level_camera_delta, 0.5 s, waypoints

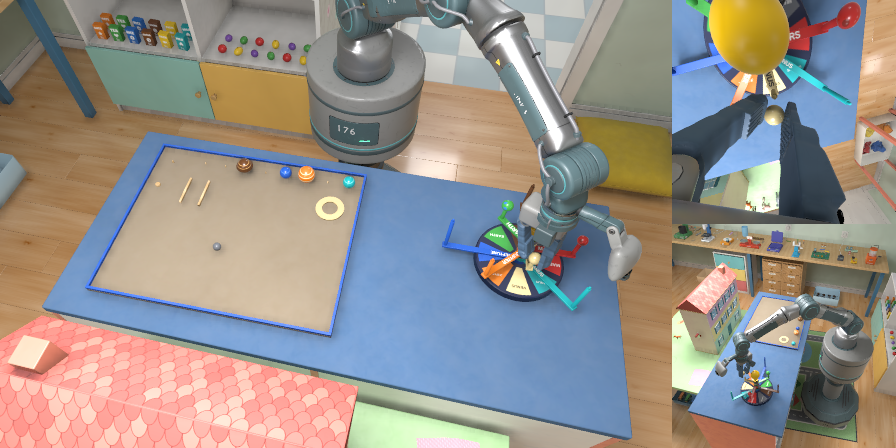R 397 853 485, 10 99 -9, 72 -14 -68, 22. Base. Camera 1009, -1 83 56, 100 1 0

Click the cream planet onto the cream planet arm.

R505504507500500500491 B500500500
